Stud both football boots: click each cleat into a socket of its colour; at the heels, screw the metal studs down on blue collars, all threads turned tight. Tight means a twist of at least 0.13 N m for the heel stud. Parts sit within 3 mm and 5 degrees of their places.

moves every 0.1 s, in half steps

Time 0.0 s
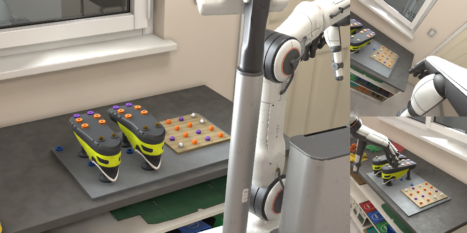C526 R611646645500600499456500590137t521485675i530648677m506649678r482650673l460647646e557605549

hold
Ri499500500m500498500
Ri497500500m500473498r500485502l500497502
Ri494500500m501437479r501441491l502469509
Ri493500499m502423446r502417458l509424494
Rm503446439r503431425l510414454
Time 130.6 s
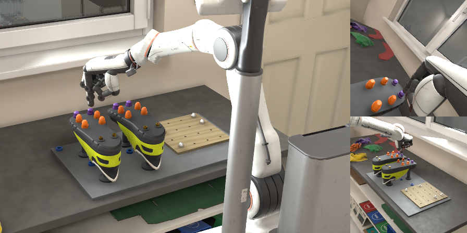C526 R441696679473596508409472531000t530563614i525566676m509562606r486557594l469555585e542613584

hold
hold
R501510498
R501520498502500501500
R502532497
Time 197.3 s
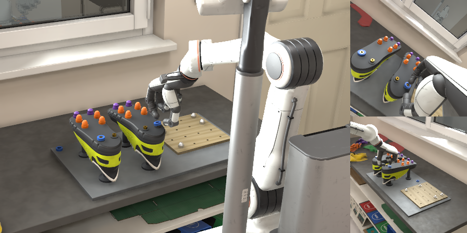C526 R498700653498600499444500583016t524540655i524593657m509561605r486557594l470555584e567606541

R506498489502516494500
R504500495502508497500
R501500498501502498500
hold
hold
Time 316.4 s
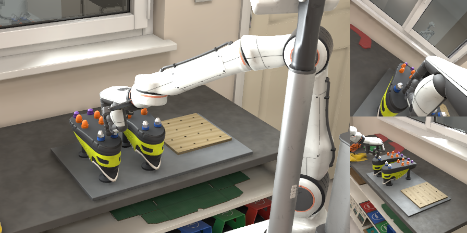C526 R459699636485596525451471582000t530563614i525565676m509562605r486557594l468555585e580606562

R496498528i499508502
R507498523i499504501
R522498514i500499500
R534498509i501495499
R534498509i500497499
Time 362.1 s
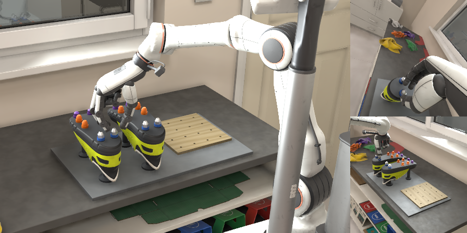C526 R464695638500600500401500485026t521543676i534590678m509590678r486557593l469556584e569609576

R504506501498472499500
R504506501498478499500
R503512500500488500500
R503518500
R504514498
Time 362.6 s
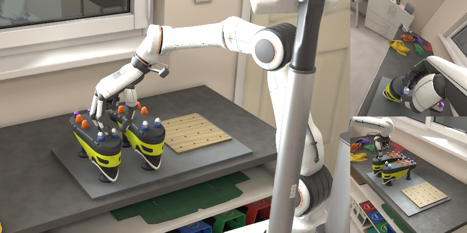C526 R464698638500600500404500472026t521543676i534590678m509590678r486557593l469556584e566611581

hold
R503498500
hold
Ri500499500m500499500
Rt500504500i500496500m500495500
R503498500500502500500
Ri500496500m500495500
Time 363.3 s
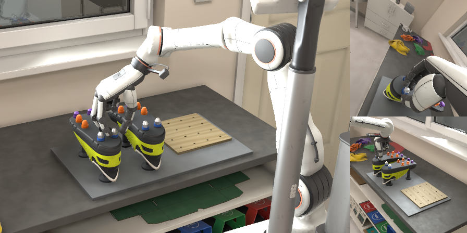C526 R464699638500600500404500473020t521546676i534587678m509586678r486557593l469556584e566611581

R503498500500498500500t500503500i500496500m500495500
R503498500500498500500i500496500m499500500
R503498500500502500500t500503500i500495500m500501499
R504498498500502500500t500503501i500501500
Rt500503501
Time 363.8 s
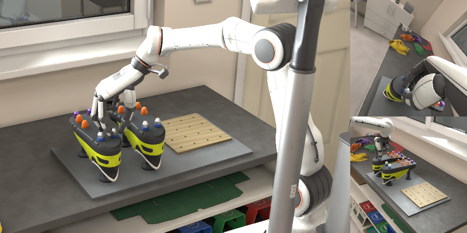C526 R464699638500600500404500473014t521549676i534583678m509585678r486557593l469556584e566611581

R503498500500516500500t500504500
R503498500500536500500t500503499i499497499m500499500
R502498497500548500500t501513496i498491498m499494498r500500498l501500498
R502498497502552501500t503523492i497486496m499489496r500500496l501501496
R502498497502554501500t504527489i497486495m499487494r500500496
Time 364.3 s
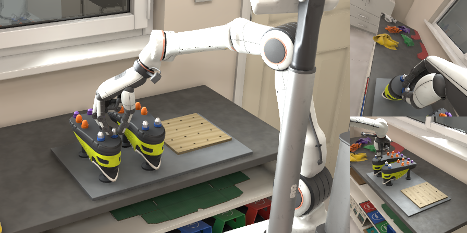C526 R464699638501600499400501505010t520552676i533582678m509585677r486557591l470556582e571608574

R504498498502552501500t505528489i498486495m499486494r500500496l501501496
R503496500503550500500r500500496l501501497
R503496500501546498500t507526490r500501496l501501497
R501496498500544500500t508525491r500501496l500501497
R503496500500544500500
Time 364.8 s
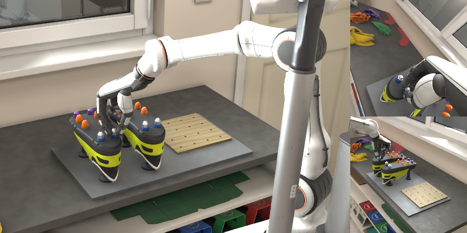C526 R464699637500600499413500549007t516555675i535579677m508585678r486558585l470558577e576606567

R503496500501544498500t510519493i497493497m500487494r499501496l500501497
R503496500501546498500t511517494i497494498r499501496l500501497
R502496501500548497500t512519493i497492497m500486493l500501497
R502496501500548497500t511517494i497492497m500487494r500502498
R502498501500548497500l500500499
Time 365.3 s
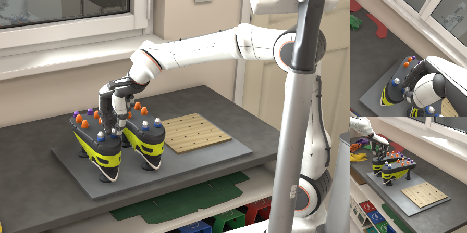C526 R463699637499600499441501581007t517555675i534580677m508586678r486559580l469560573e575606566

R503498500501560498500t510516495i498493497r500502499
R504498501500574497500t511519493i497492497m499485493
R503498502500584497500t511522492i497491496m499483492
R505498504498590496500t512524491i497490496m499481491
R505498504498594496500
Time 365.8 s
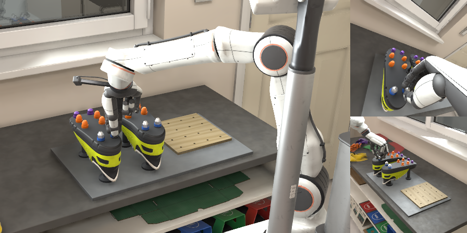C526 R462699637499600500504500600006t517555675i534578677m508586678r486561579l469559572e562610568

R506498502498596496500t513524491
R509498502498592496500t515525491i497492497
R510498500497564498500
Rt518525491
hold
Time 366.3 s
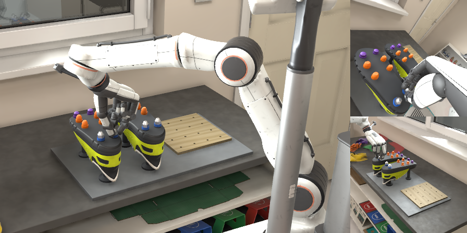C526 R462699637499600501561500579004t513555675i534575676m509586678r486561579l469559572e543618574

Rt511525491m499485494
Rt509521493m500487495
R512498497498506499500t504509498i499498499m500495498
Rt501499500i500501500m500501500
Rt501498500
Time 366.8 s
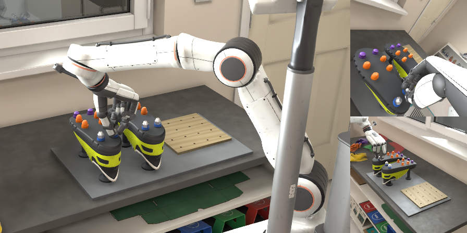C526 R461699637500600501562500578005t511555675i534575676m509587678r486561579l469559572e543619574

R514498498497500500500t502498500i500503500m500502500
R512500497497486500500t502498500i500504500m500502500
R514498495498466499500t502495500i501508501m500505500r500500501l500500501
R514498495498440499500t506490501i502515502m500505500r500499502l500499502
R512498497498420499500t507491502i501517503m500502500r500497509l501497507
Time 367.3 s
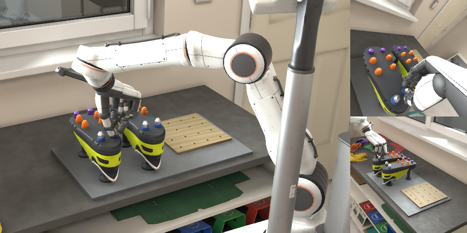C526 R462699637500600500547500588015t513550675i535579676m508591678r486561580l468559573e550614572

R508498496499410502500t506495502i498512502m500498500r500498506l501498505
R505500496500408503500t504499501i498502501l501498507
R505500496500412503500i498497500r500498505l501499506
R505498496500416503500
R504496498499428504500r500498504
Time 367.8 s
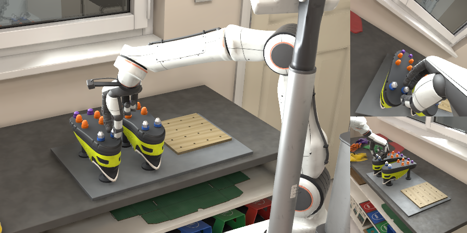C526 R464699637502600499461501592027t521543677i533590678m508590678r486556590l470556583e571607566

R504496501499442504500r500500503l500500501
R504498501500450503500
R504498501500452503500r500501502
R504498501499454504500
R503498502499456504500
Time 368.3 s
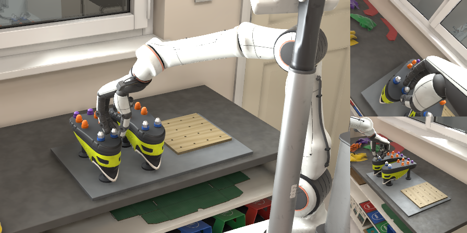C526 R464699637501600500422501562026t521543677i533590678m508590678r486557594l469556584e576606566

R503498502499456502500
R503498502499456502500
R502498501499462502500
R502496501500478503500
R502498501
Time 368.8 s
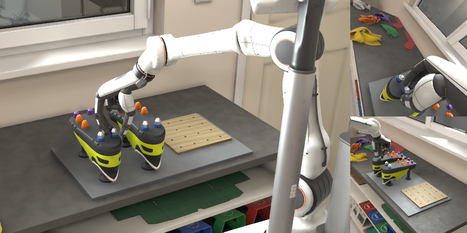C526 R464699637501600500405501532026t521543677i533590678m508590678r486557594l469556584e575607569

hold
hold
R503498500499500502500
Rt500502500i500499500m500498500
Rt500506500i500495500m500494500
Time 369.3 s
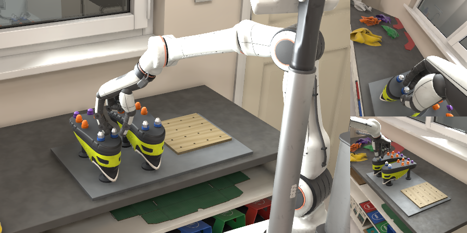C526 R464699637500600500405500532026t521543677i533590678m508590678r486557594l469556584e575607569

R501498498500502500500t500506500
Rt500506500i500495500m500494500
R502498497500500500500t500506500i500495500m500499499
R504500498t500505500i500495500
Rt500502499i500499499m500497498
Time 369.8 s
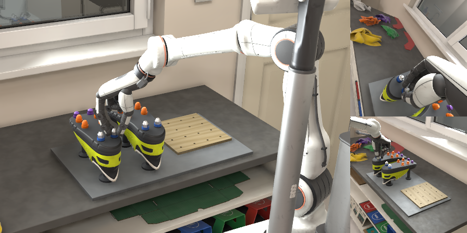C526 R464699637500600500405500533012t521551677i534583679m508586678r486557594l469556584e575607569

R503498500t501510496i499495498m500491497r500501498l501500498
Rt502517494i498492497m500488496r500500496l501501496
R503498500500512500500t502521492i498489496m500487495r500500496
R504498498500530500500t502519493i498491497r500500496l501501496
R502498497500540500500t502523492i498490496m499486494r500500496l501501497
R502498497500544500500t504525491i498489496m499484493r499500496l501501497
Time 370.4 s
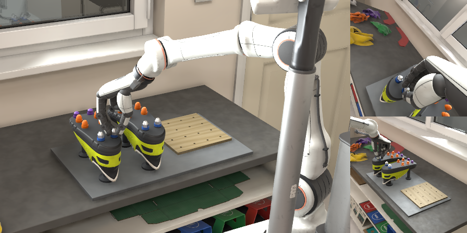C526 R464699637500600499413500549008t520553676i533581677m509585678r486557588l470557579e576606567

R504498498500546500500t505526490i498489496r499501496l500501497
R504498498500544497500t507526490m499482492r500501496l500500497
R503498500500546497500r500501496l500501497
R503498500500552497500t510525491m498480491r500501496l500501497
R504498501500556497500
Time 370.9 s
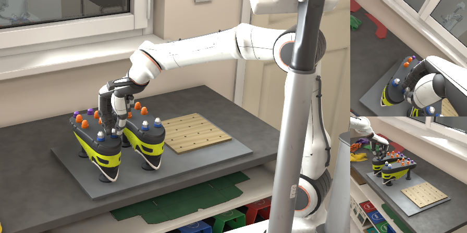C526 R463699637499600499442501581006t515555675i534579677m509586679r486558582l469559574e575606566

R504498501500560497500t513524491r499502498l500501498
R504498501500574497500
R506498502500588497500t517524491m500479490r499502499
R508498503498596496500t520523491r500502499
R508498503498598496500t522524491m499478489
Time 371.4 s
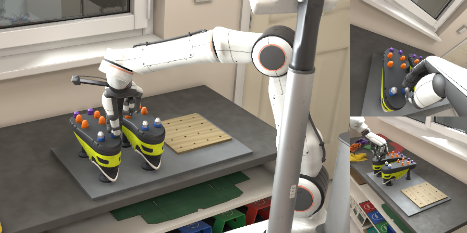C526 R463699637498600500509500600005t511556674i535580677m510584679r486560580l469560572e561610568

R500498500498596496500t521524491i496488495m498482491
R503500500496586495500t523525491
R507502501497552498500
hold
R507506498497504498500
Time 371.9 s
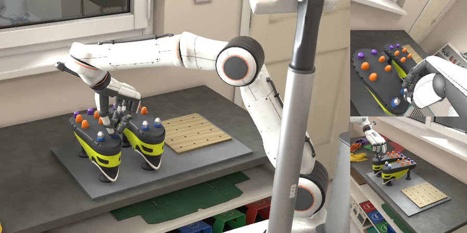C526 R463698637499600501562500578003t518555675i534578676m508580677r486561579l469560572e544618574

Rt516521492i497492497m500490495
Rt513515495m501504503r500500501l501499501
Rt508509497i498495498m500503502
Rt502503499i500498499m500501500r499500500l500500501
R504510501498502499500t499499500i500500499r500500499l500501499
Rt500499500i500501500
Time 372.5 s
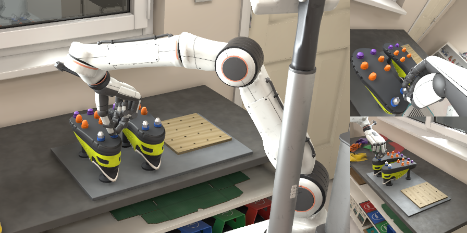C526 R463698637500600500563500577000t518556675i535580676m508572673r486561580l469560573e543619574

R503510500498494499500t500498500i500502500m500503500
R503508500498476499500t501497500i500503500m500504500
R503508500498456499500t501491501i500507501m500510502r500499502l500499502
R506506499500432500500t503488502i500510502m501516505r500499505l501497506
R506502499499414502500t503489501i499510501m501520507r500498505l501498505
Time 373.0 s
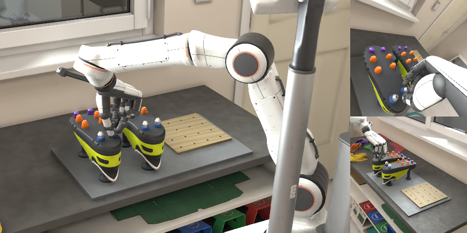C526 R463698637501600499544500590010t519549676i535586677m508574670r486560581l468559573e551614571

R504502501500406503500t502495501i499504501m502524509r500498509l501498507
R503500500500406503500t501500500i499498500m501508503r499499506
R504496498500412503500m500498500r499500505l500500504
R504494498499418504500m500494499r500500503l500500502
R504496498501430506500r500500503l501500502
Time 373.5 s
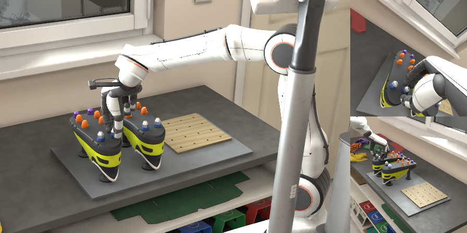C526 R464699637502600498457502590027t522543676i533590678m509592678r486558591l469557582e572607567

R504494501501444506500
R503496502500452503500r500499502l501499502
R503494502500454503500
R503496502500454503500
R505496504500454503500
